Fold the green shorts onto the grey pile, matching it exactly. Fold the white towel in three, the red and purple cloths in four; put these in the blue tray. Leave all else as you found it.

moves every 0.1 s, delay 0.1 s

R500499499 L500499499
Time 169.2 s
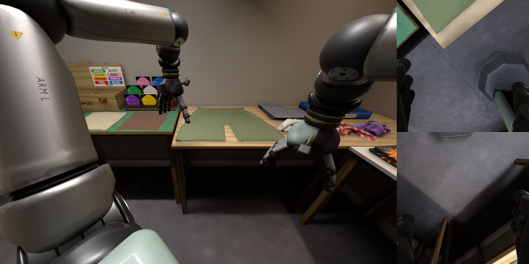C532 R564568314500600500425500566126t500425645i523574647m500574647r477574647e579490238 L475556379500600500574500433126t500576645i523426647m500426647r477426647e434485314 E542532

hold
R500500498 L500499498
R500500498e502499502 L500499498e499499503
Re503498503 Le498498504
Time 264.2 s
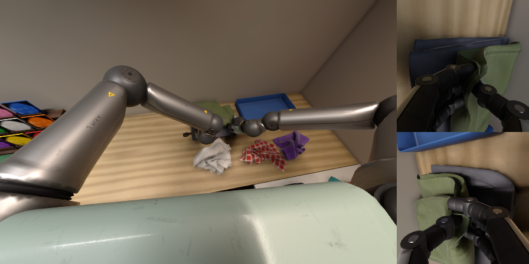C558 R550659364489576564513565425003t500492643i523491641m500512647r477502645e621559301 L500659356489576564487435575003t500517644i523505644m500497646r477501644e452557319 E495558

L499499499500500500500
hold
hold
hold
R500499499 L499499498
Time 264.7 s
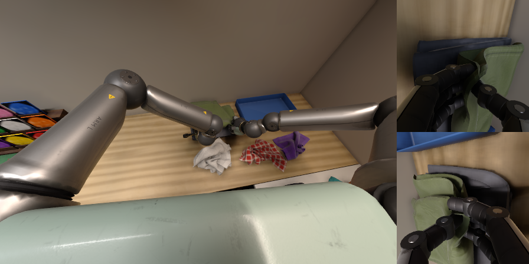C558 R550659364489577563513564424003t500492643i523491641m500512647r477502645e622559301 L500659356489576564487435575003t500517644i523505644m500497646r477501644e452557319 E495558

R500500497 L499500496
R501501494 L500501493
R501501492 L500501492
R501501492 L500501492
R501501492501500500500 L499501492
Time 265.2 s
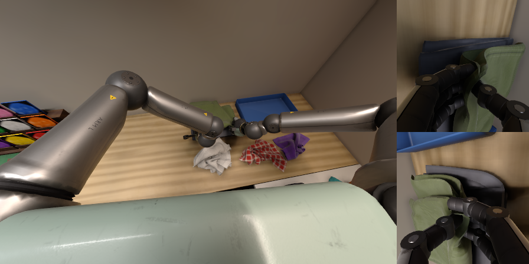C558 R550660362489577563513564424003t500492643i523491641m500512647r477502645e623560299 L501660353489576564487435575003t500517644i523505644m500497646r477501644e453558318 E495558

R501501492 L499501492
R501501493 L499501492499500500500
R501502493e503505495 L499501492
R501503494e503508494 L499502494
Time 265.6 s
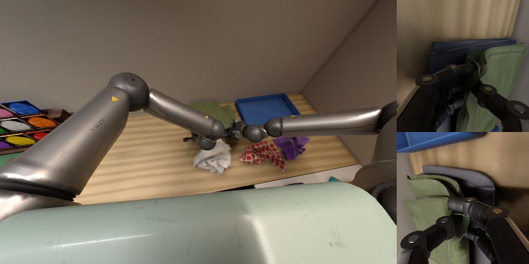C558 R551661359488576563514565425003t500492643i523491641m500512647r477502645e624561297 L501661350489577563487436576003t500517644i523505644m500497646r477501644e453559318 E495558

R501504495e502508495 L499504495
R501504496 L499505495
R501504496 L499504495
R501504495 L499504495
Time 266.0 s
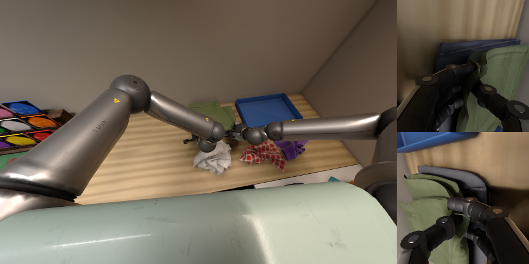C558 R551663358488576564513565425003t500491643i523491641m500512647r477502645e625564296 L501663349489577563487436576003t500517644i523505644m500497646r477501644e454561318 E495558

R501504495 L499504496
L499502497
Rm500481492
hold
